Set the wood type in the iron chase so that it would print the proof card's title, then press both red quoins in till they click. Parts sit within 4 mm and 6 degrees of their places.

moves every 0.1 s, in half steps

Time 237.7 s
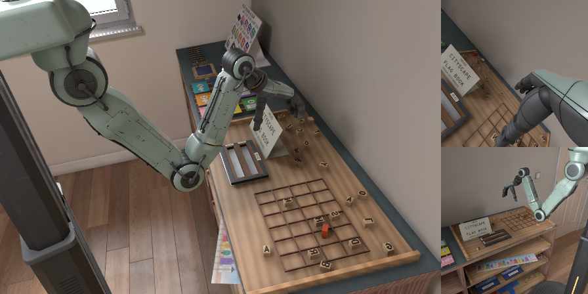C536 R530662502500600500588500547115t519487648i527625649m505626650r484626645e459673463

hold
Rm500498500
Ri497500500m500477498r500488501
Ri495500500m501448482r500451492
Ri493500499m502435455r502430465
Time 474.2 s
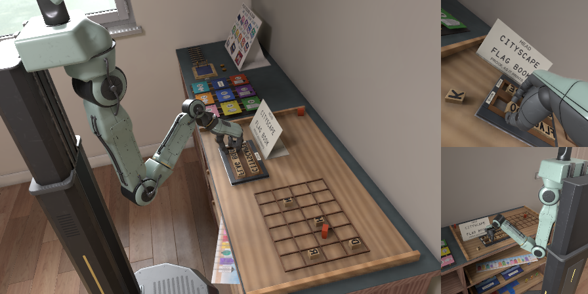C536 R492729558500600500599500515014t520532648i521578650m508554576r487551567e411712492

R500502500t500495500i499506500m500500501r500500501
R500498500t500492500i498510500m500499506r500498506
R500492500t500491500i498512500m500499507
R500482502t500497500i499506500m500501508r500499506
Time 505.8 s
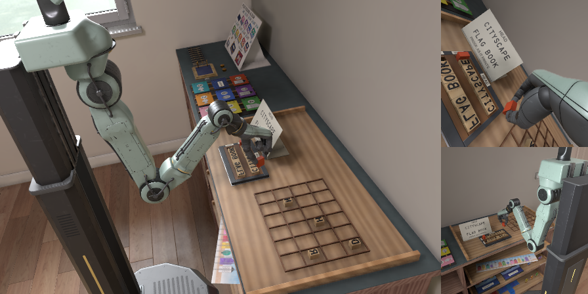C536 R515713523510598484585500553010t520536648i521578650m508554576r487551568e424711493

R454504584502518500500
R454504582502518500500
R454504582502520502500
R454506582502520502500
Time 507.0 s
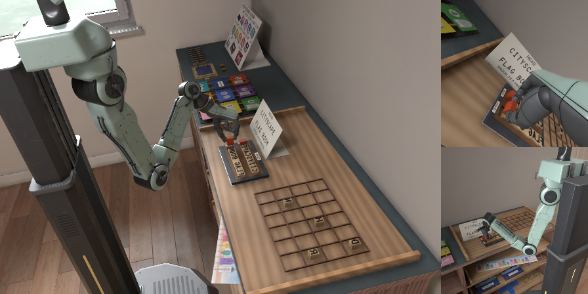C536 R490720567504598482598500519010t520536648i521578650m508554576r487551568e420710507

hold
R498508498
R499516496
R499518496
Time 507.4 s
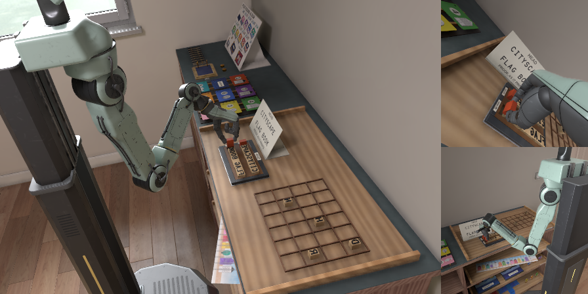C536 R490722567504598483598500520010t520536648i521578650m508554576r487551568e419710506

R498518498
R500518500
R500516500
R500512500
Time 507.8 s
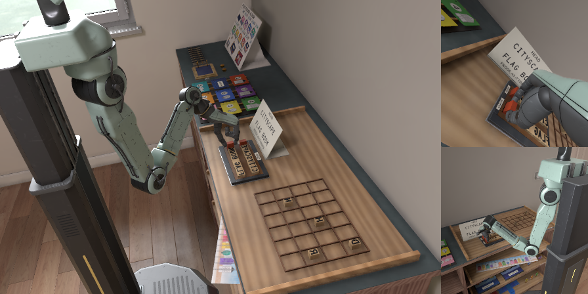C536 R490726566504598482598500520010t520536648i521578650m508554576r487551568e418711504

R500508500
R500504500
hold
hold
R500502500t501506499i501494499
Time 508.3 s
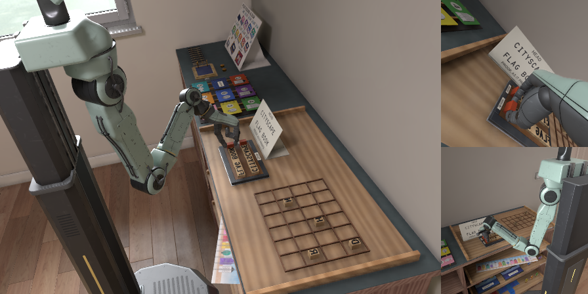C536 R490727567504598483598500520010t520536648i521578650m508554576r487551568e418711503

Rt501500500i500499500
Rt500499500i500501500
R500502500
Rt500499500i500501500
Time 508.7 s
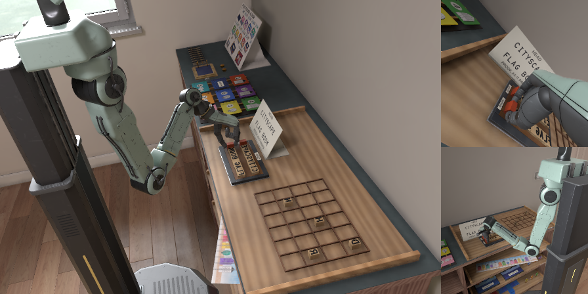C536 R490727567504598483598500520013t520534649i520579650m508554576r487551568e417711503

Ri500501500
Rt500496500i499504500
R500496500
R500488500t500496500i500502500m500499503r500499502
R500482500m500499507r500499506
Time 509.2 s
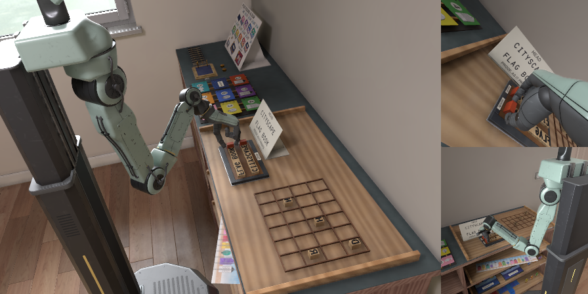C536 R490726567504598483598500520019t520530649i520583650m508553576r487550568e418711504

R500476500m500501508r500497508
R500474500m500500507r500498508
R500484500m500500503r500499506
Rm500500503
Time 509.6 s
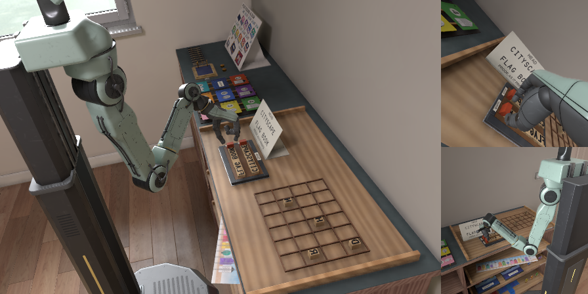C536 R490721567504598483598500520019t520529649i520583650m508553585r487548577e419710506

Rm500500503r500501502
hold
Rt500502500i500498500m500500503r500500501
R502500500504500501500t500505500i500495500
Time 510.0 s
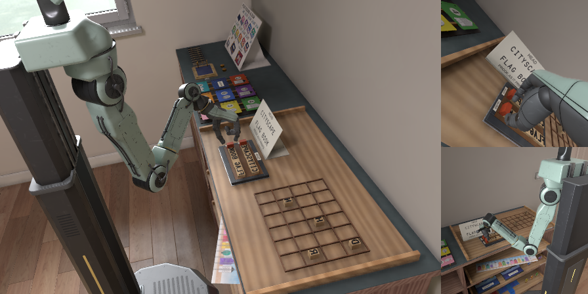C536 R490721567504598483598500520019t520530649i520583650m508553588r487548579e419710506

R504500499508500501500i500495500
R505500497508500501500t499505500i500495500
R504500499508500501500t500504500i501495500
R504498501508500501500t500504500i501495500
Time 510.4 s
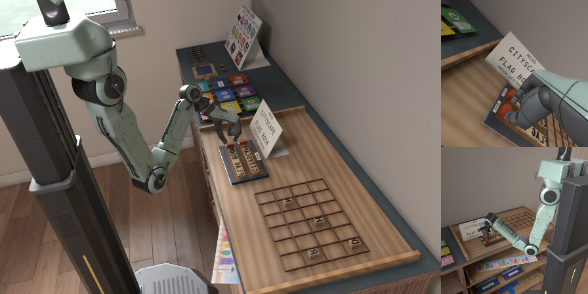C536 R490722567502599488598500520010t519536649i521577650m508553589r487548580e419710504

R504498499508500501500t500504500i501495500
R502500498508500503500t500504500i500495500
R502502498506500501500t500504500i500495500
R504500499506500501500t500504500i500495500
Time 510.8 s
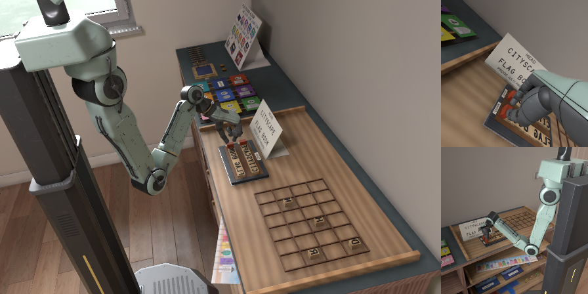C536 R491722567501600494598500520002t520540649i521570650m508553589r487548580e418711502

R504500499508500501500t500504500i501495500
R504500499508500501500t500504500i501494500
R502502498508500501500t500505500i501495500
R502502498t499505500i500496500
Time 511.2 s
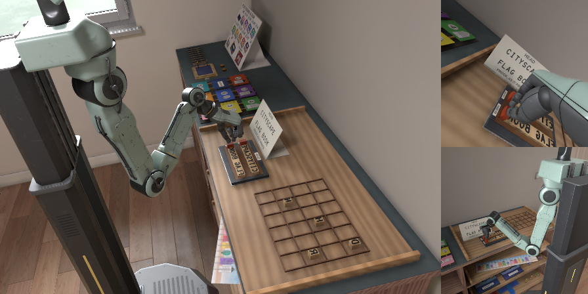C536 R492722567500600500598500520000t520545649i522564651m508553589r487548580e418711501

R500504498t499505500
R500508500t500502499i500496499
R500512500t501504499i501496499m500499499r500500499
R500516500t501505499
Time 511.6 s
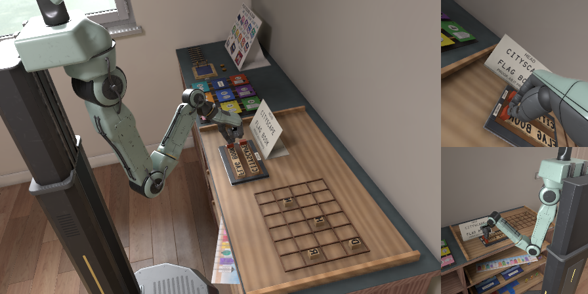C536 R492722567500600500598500520000t520547649i522562650m508553589r487548580e417711500

R502518498t501512497i502490497m500500496r500500496
R502522500i502489496m500500496
R502524500t501508498i501493498m500500496r500500496
R502526500t501508497i501493498m500500496r500500497
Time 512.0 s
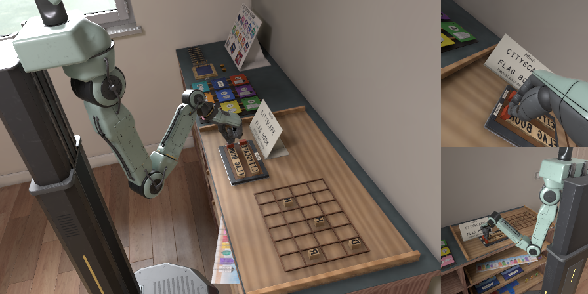C536 R492723567500600501598500520000t519548649i523562650m508552585r487548576e417711500

Rt501510496i501491497m500500496r500500497
Rt501506497i501494498m500500496r500501497
Rt501507497i501494498m500501498
Rt501508497i501493497m500501498r500501498
R502522498i501495498r500501498
